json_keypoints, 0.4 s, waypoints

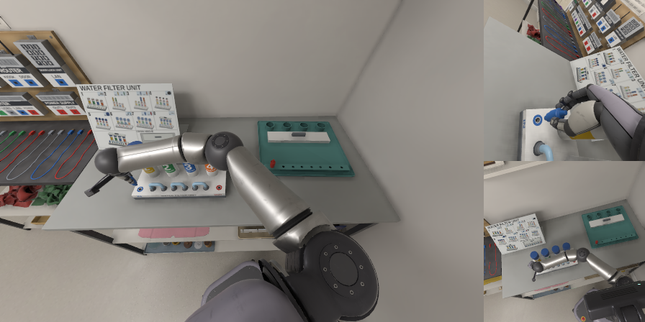R 593 151 113, 0 0 -100, 96 26 0, 15, tips 13 24 104, 20 51 105, 5 52 105, -8 36 47. Base. Head -31 52. Camera 116 -39 613, 53 -32 -78, -51 -86 0
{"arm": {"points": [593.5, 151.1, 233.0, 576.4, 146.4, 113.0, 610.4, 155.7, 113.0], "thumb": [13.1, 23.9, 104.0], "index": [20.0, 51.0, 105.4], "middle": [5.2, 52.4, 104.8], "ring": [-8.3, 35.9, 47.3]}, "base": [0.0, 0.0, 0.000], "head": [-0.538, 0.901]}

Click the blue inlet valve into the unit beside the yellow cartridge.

{"arm": {"points": [594.5, 150.8, 222.6, 583.7, 148.7, 102.7, 603.3, 154.1, 102.6], "thumb": [14.5, 35.0, 101.0], "index": [18.9, 45.4, 103.6], "middle": [5.1, 47.8, 102.9], "ring": [-8.2, 35.9, 47.2]}}
